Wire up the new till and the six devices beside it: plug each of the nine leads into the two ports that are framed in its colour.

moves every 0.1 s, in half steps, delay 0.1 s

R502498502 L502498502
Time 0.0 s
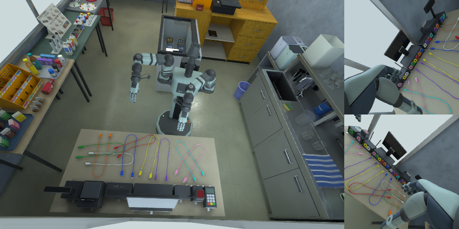C556 R456723436500600500480500402081t513490603i518589604m503590605r489590602e511684495 L536736390500600500520500598080t513510603i518411604m503411605r489410602e588689471

Rm500499500
Ri498500500m500484499r500491501
Ri496500500m500463488r500464495
Ri496500500m501452468r502446473
Ri497500500m502464463r502456456
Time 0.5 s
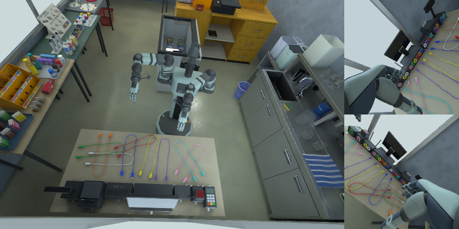C556 R456723436500600500480500402069t513490603i514589604m504553594r489555597e511684495 L536736390500600500520500598080t513510603i518411604m503411605r489410602e588690471

Rm502483472r502479460
hold
Rm500498494
Rm500500496r500500497
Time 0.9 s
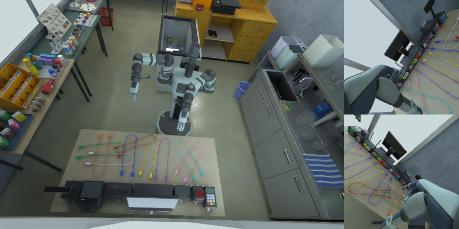C556 R456723436500600500480500402060t513489603i513589604m505536565r491534557e511684495 L536736390500600500520500598080t513510603i518411604m503411605r489410602e588690471

R500506500500504500500t500503501i500497501 L509504504500496502500
R495516497498508498500t500507501i500493501e503502495 L517512505498492502500
R486534491497516495500t500509499i500490498 L534522505499484504500
R474552485494528493500t500511494i500490493 L551536508498474509500
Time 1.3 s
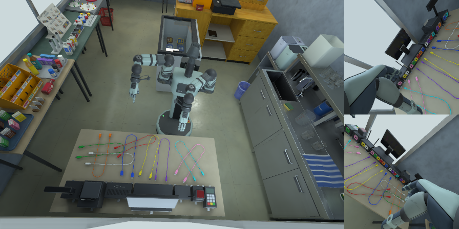C556 R454727435502600498473499404050t513496604i513581605m505537563r491534556e511685494 L540739391498600500513500599080t513510603i518411604m503411605r489410602e591688471

R467570478494536491500t500511489i500491489 L565548509498466511500
R462584473491542488500t500511488i500491489 L578558510499458513500
R455592472491546488500t500510491i500491493 L584562511499454513500
R454594473491548488500t501510495i501490496 L584564513497456513500
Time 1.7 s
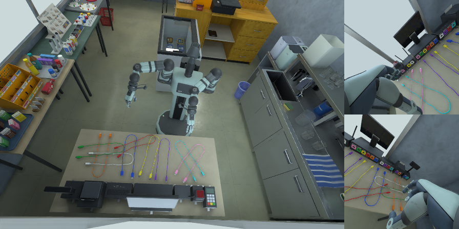C556 R445745428510599491445498417030t513510592i513568592m505537563r491534556e511690484 L556751392490599496482502598080t513510603i518411604m503411605r489410602e601686471

R455592472491548488500t501510498i501490499 L581562514497456513500
R455592472489546488500t500505500i500495500 L582562514499454513500
R456592474488546490500t500502500i500496500 L582564512496454511500
R456592474486546493500 L580564512494456509500
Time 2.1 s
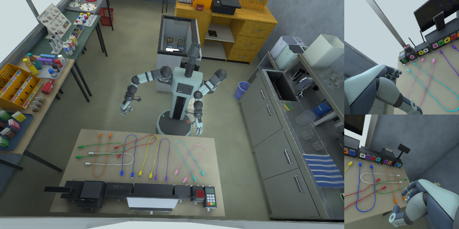C556 R436763422514597481422499438018t514518591i514560592m505537563r491534556e507695476 L571764394483598490454501589080t513510603i518411604m503411605r489410602e607686470

R457592472485548495500 L581564514494456509500
R457592472485548497500t500502500 L581562514492454510500
R458590474485546497500t500506498i501493497m500500499r500500499 L582562514491454508500
R458592474485546497500t501500500i500501500m500500499r501500500 L581564514489454506500
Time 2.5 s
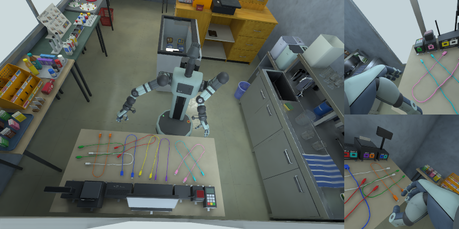C556 R425787414508593464404498474015t514520590i514557591m505537562r491534555e501710462 L591780397482596477423501564080t513510603i518411604m503411605r489410602e612689463

R462586475485544497500t500502499i500498499 L579562514489454506500
R466574476485538497500t500499501i499504502m500500501 L578562512489456506500
R474556483489530498500 L574558513491458506500
R484536491494520499500r499500500e490540484 L566550513491462506500
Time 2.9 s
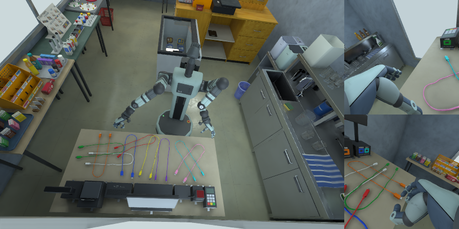C556 R417804408499589455400500502014t514521590i514558592m505537562r492534555e496722456 L608794399488592464406502535080t513510603i518411604m503411605r489410602e612696454

R493516497496510499500e498526490 L551538510493472506500
R500504500498504500500e499514494 L532526508495482503500
L517512505498490500500
L507502503500496500500
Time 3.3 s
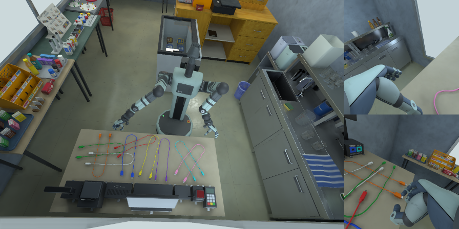C556 R416806407496588453400500507015t514521591i514559592m505537563r491534555e496726454 L616800400491591459402500521080t513510603i518411604m503411605r489410602e613699450

hold
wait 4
R501496504
hold
hold
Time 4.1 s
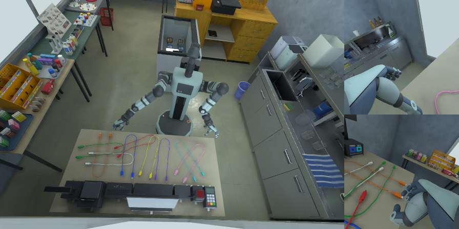C556 R416806407496588453400500507015t514521591i514559592m505537563r491534555e496725455 L616800400492591459402500520080t513510603i518411604m503411605r489410602e613700450

hold
B503500502
B511500506
B522499512
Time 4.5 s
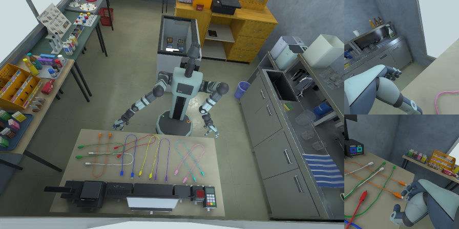C556 R416805406497588453400500507015t514521591i514559592m505537563r491534555e496725454 L617799400492591458402500519080t513510603i518411604m503411605r489410602e613700449

B532499518
R501504494 B539499523
B544499526
B547499527
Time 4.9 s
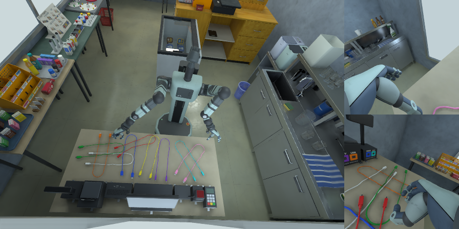C556 R421806379500588453400500500015t514521591i514559592m505537563r491534555e498726432 L622800386495591458401500512080t513510603i518411604m503411605r489410602e615700436

B547499527
B544499525
B538500522
B530500518
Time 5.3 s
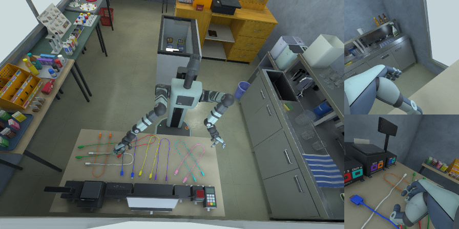C556 R430806349504588453400500492015t514521591i514559592m505537563r491534555e502725408 L629800372498591458400500505080t513510603i518411604m503411605r489410602e618700421

L502496508 B521499513
B511499506
hold
hold
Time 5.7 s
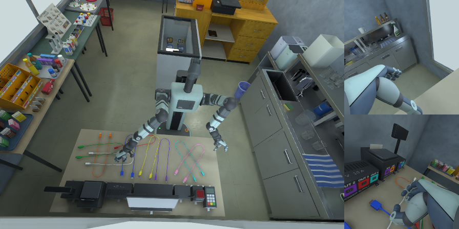C556 R433806340505588453401500490015t514521591i514559592m505537563r491534555e504725401 L632800368499591458400500502080t513510603i518411604m503411605r489410602e619699417

hold
hold
hold
hold
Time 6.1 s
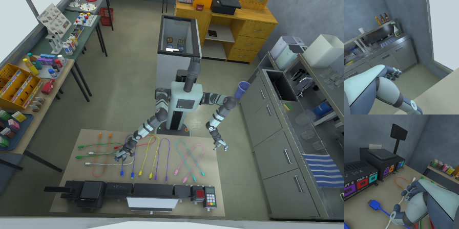C556 R433806340505588453401500490015t514521591i514559592m505537563r491534555e503725401 L631800369499591458400500502080t513510603i518411604m503411605r489410602e619700417

hold
hold
hold
R500500502i500499500
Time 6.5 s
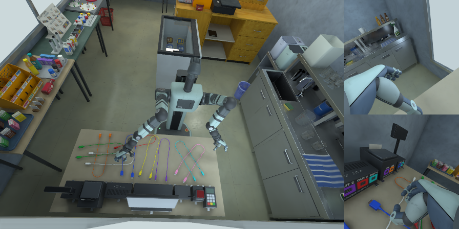C556 R433806341505588453401500490015t514521591i514559592m505537563r491534555e503725401 L631800369499591458400500502080t513510603i518411604m503411605r489410602e619700417

R501510496t500502499i500497499m500500499
R500522492t501509497i502491496m500500498r500500498
R501538484502500500500t500502499i500498499m500500499r501500500
R501554475t501508498i501493498m500500499r500500499
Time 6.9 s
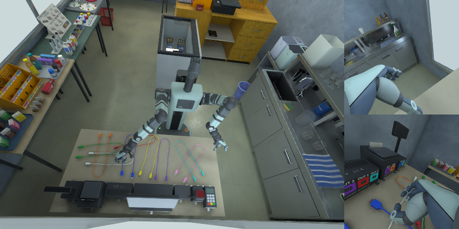C556 R433809339505588453401500490008t514525589i515554590m505537561r491534555e503727400 L631800368499591458400500502080t513510603i518411604m503411605r489410602e619700417

R500562471502500502500t500496502i499504502m500500501r500500501
R500564471502502502500
R501556477
R501546485502500500500
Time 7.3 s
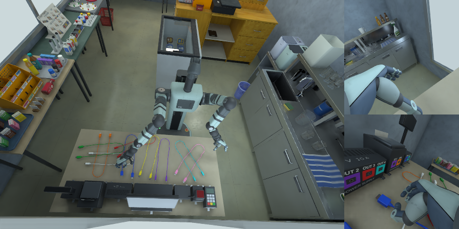C556 R433825332504589455400500491011t514523591i514557591m505537562r492534555e498742396 L631800368499591458400500502080t513510603i518411604m503411605r489410602e619700417

R502528491
R502514498
R500504502
R500500502
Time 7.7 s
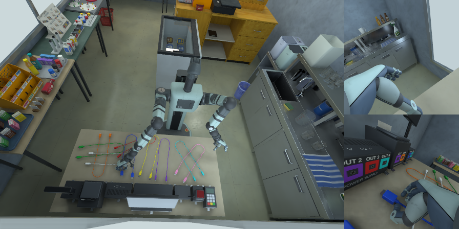C556 R433830330504590456400500490012t514522591i514557591m505537562r492534555e497746396 L631800369499591458400500502080t513510603i518411604m503411605r489410602e619700417

hold
hold
R500502502
R500506502
R501510504
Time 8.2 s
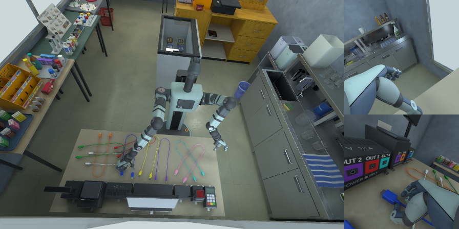C556 R433830330504590456400500490012t514522591i514557591m505537562r492534555e496747396 L631800369499591458400500502080t513510603i518411604m503411605r489410602e619700417

R501512504
R500510502
R500506502
hold
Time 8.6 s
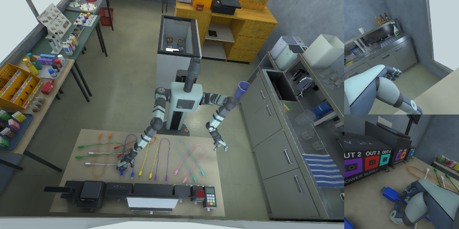C556 R433833330504590456400500490012t514522591i514557591m505537562r492534555e496748396 L631800369499591458400500502080t513510603i518411604m503411605r489410602e619700417

hold
Rt500504500i500497500
Rt500505500i501495500
hold
Ri501495500
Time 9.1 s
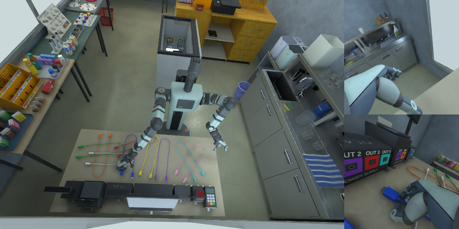C556 R433833330504590456400500490007t515526590i515553591m505537562r492534555e496748396 L631800369499591458400500502080t513510603i518411604m503411605r489410602e619700417

Ri500495500
Rt499501500
Rt499502500i500495500
Rt499503500i500495500
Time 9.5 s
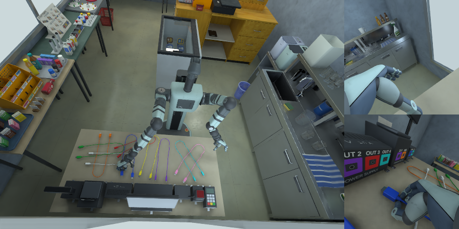C556 R433833330504590456400500490003t515527590i515548591m505537562r492534555e496748396 L631800369499591458400500502080t513510603i518411604m503411605r489410602e619700417

Rt499503500
Rt500504500i501496500
Rt500501499i500499499
Rt500505498i501495497m500500498r500500499
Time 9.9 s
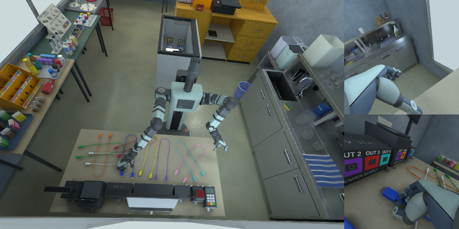C556 R433833330504590456400500490000t515529591i516545592m505537562r492534555e496748396 L631800369499591458400500502080t513510603i518411604m503411605r489410602e619700417

Rt501509496i502491495m500500497r500500497
hold
R500496502t501509496i502491495m500500497
R502488502m500500497r500500498
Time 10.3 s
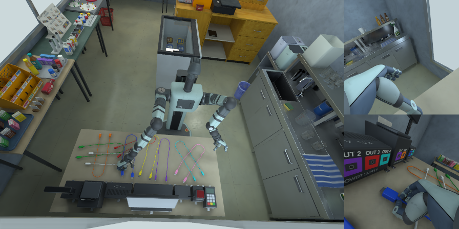C556 R433833330504590456400500490000t515530590i516544591m506537559r492534553e496748396 L631800369499591458400500502080t513510603i518411604m503411605r489410602e619700417

R502474502t500506497i501493496r500500498
R500460502t500504499i501496498m500500497r500500498e510482500
R500458502r500500498
R500468502m500500498r500500498
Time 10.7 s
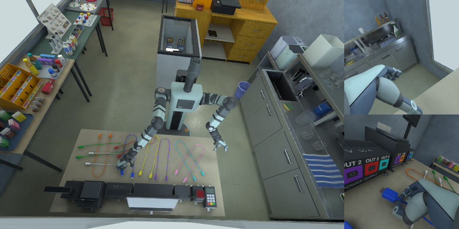C556 R433826330504590456400500490000t515530590i516544592m506537556r492534550e498744396 L631800369499591458400500502080t513510603i518411604m503411605r489410602e619700417

R500480502m500501498r500501498
hold
hold
hold
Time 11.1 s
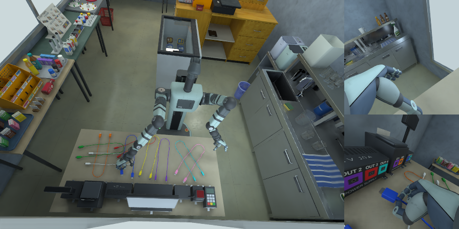C556 R433824330504590456400500490000t515530590i516544592m506538554r492535548e498742396 L631800368499591458400500502080t513510603i518411604m503411605r489410602e619700417

R501488504r500501499
R499472506
R496452511498502500500
R493438516
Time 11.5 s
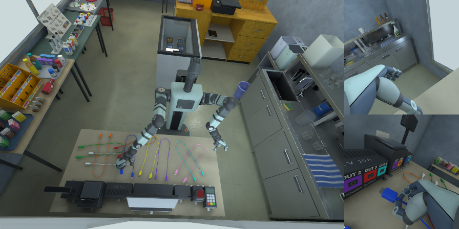C556 R433820331504590456400500490000t515530590i516544592m506538554r491535548e498740397 L631800368499591458400500502080t513510603i518411604m503411605r489410602e619700417

R487434527498504500500
R478440541498506498500
R469458559496508499500
R462476571494510501500
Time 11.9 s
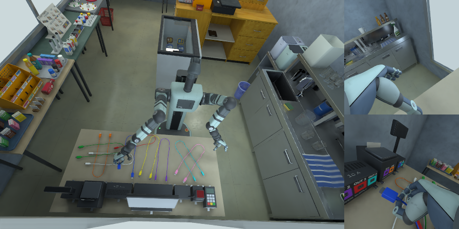C556 R427806340502588453400500495000t515530591i516544592m506538554r491536547e499726400 L631800369499591458400500502080t513510603i518411604m503411605r489410602e619700417

R462490571496510501500e491486506
R464498565496508499500e489492504
R475500548496506499500
R484498532498504500500
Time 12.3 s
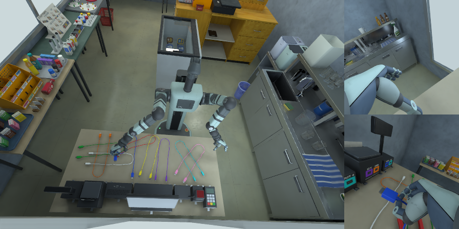C556 R419805353499587450400500501000t515530591i516544592m506538554r491536547e497723402 L631800369499591458400500502080t513510603i518411604m503411605r489410602e619700417

R495498515500502500500
hold
hold
hold
B503493500
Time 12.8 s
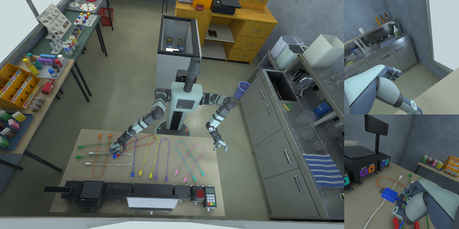C556 R419805355499587450400500502000t515530591i516544592m506538554r491536547e496723402 L631800368499591458400500502080t513510603i518411604m503411605r489410602e619700417

B507482500
B512469500
B516459499
B519451499
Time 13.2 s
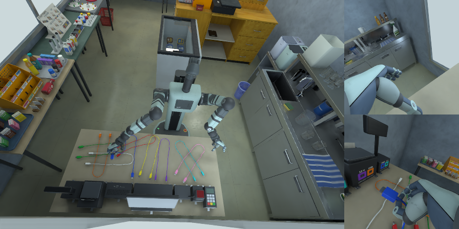C556 R410804351499587450400500502000t515530591i516544592m506538554r491536547e484723398 L623800365499591458400500502080t513510603i518411604m503411605r489410602e607700412

B521445500
B521444500
B521446500
B519451499
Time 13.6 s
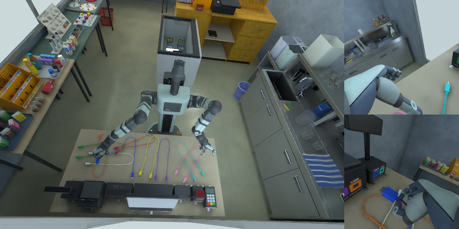C556 R384805343499587450400500502000t515530591i516544592m506538554r491536547e459723389 L597800356499591458400500502080t513510603i518411604m503411605r489410602e582700403

B516458499
B512468500
B508480500
hold
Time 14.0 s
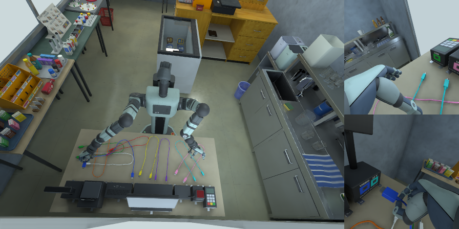C556 R366806336499587450400501503000t515530591i516544592m506538554r491536547e444722384 L579799350499591458400501503080t513510603i518411604m503411605r489410602e567700398

hold
hold
hold
hold
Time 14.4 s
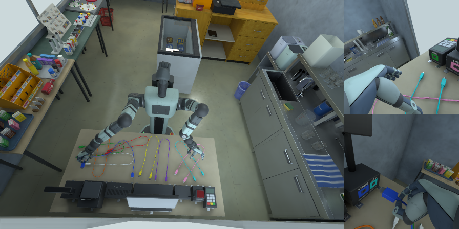C556 R367804337498587450400500502000t515530591i516544592m506538554r491536547e444723384 L580800350499591458400500502080t513510603i518411604m503411605r489410602e567700398

hold
hold
hold
hold
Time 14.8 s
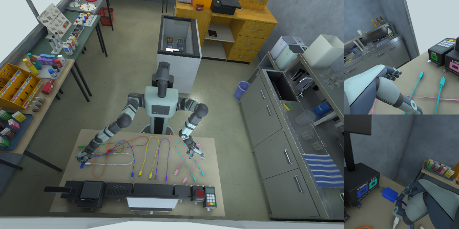C556 R366805336499587450400500503000t515530591i516544592m506538554r491536547e444723384 L579800349499591458400500503080t513510603i518411604m503411605r489410602e567700398

R500506498
R496516493504502499500
R495532487506506499500
R494544481508506500500
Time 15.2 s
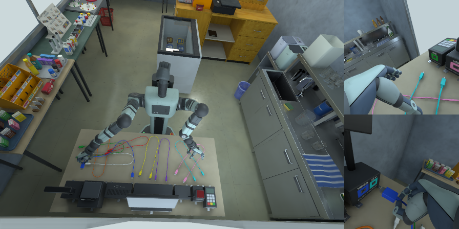C556 R366808335499588452400500504000t515530591i516544592m506538554r491536547e443726382 L579800350499591458400500503080t513510603i518411604m503411605r489410602e567700398

R491552475510506500500
R490554473510508498500
R493546475506508499500
R495532476504504501500
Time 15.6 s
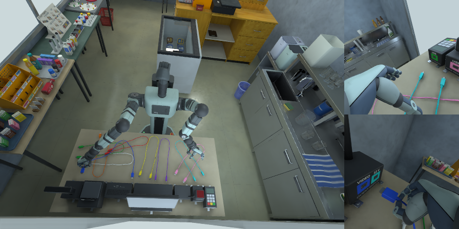C556 R364820329497591459400501509000t515530591i516544592m506538554r491536547e439737379 L579800349499591458400500503080t513510603i518411604m503411605r489410602e567700398

R498518480502502502500
R501508484
R501500487
R500498490
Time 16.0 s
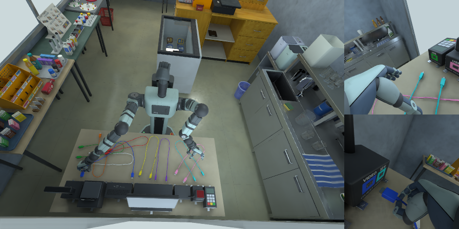C556 R363824325496592460401500511000t515530591i516544592m506538554r491536547e437741379 L579800349499591458400500503080t513510603i518411604m503411605r489410602e567700398

R501498494
R501498496
hold
hold
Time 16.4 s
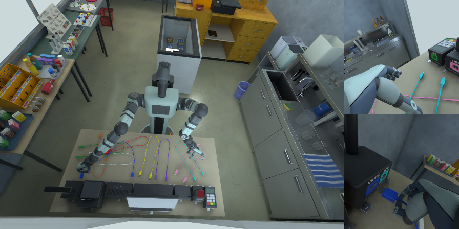C556 R363824323496592460401500511000t515530591i516544592m506538554r491536547e437742379 L579800349499591458400500503080t513510603i518411604m503411605r489410602e567700398

hold
R503496495498500498500
R504496489496500499500
R505494487494498499500
R506496489494498499500
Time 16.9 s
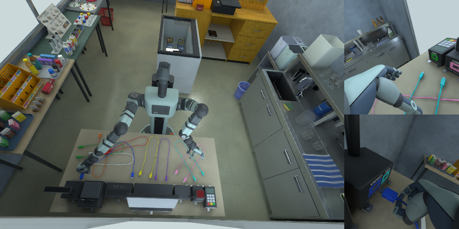C556 R363824321496591459401501511000t515530591i516544592m506538554r491536547e436742379 L579800349499591458400500503080t513510603i518411604m503411605r489410602e567700398

R502496491
R501498494
R500498492
R500498492
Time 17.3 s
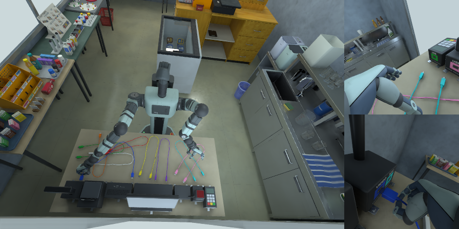C556 R364823319497590456401502510000t515530591i516544592m506538554r491536547e436743379 L579800349499591458400500503080t513510603i518411604m503411605r489410602e567700398

R502496491
R504496489t501506498i501494497
Rt502507497i501493496m500500499
Rt502508496i501492495r500501499
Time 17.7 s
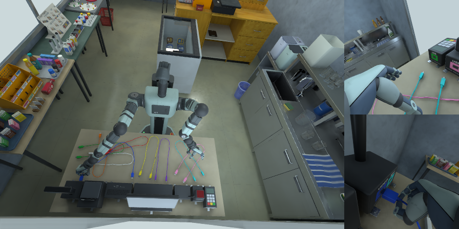C556 R363823318497590456401502511000t513530590i517544592m506538554r491536547e435744379 L579800350499591458400500503080t513510603i518411604m503411605r489410602e567700398

R505498493t502508496i501491495
Rt502509495i501490494
Rt503511495i501489493
R508496490t503512494i502487492
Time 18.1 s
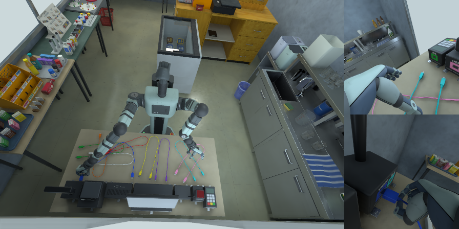C556 R363823317497590456401502511000t513531589i517544592m506538553r491536547e435744379 L579800350499591458400500503080t513510603i518411604m503411605r489410602e567700398

R509494486t503513493i502487491
R510494481
R510496480t504512494
R512496477
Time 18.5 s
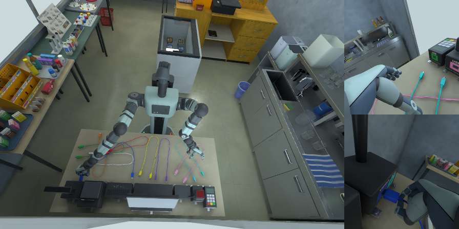C556 R364823317497590457401502511000t512532588i516544591m506538553r491536547e434745379 L579799350499591458400500503080t513510603i518411604m503411605r489410602e567700398

R513494475
R513494475
hold
hold
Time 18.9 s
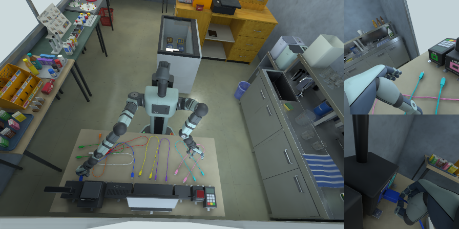C556 R364823316496590457401502512000t512533588i516545591m506538553r491536547e434746379 L579799350499591458400500503080t513510603i518411604m503411605r489410602e567700397

R515494474
hold
hold
R510494480
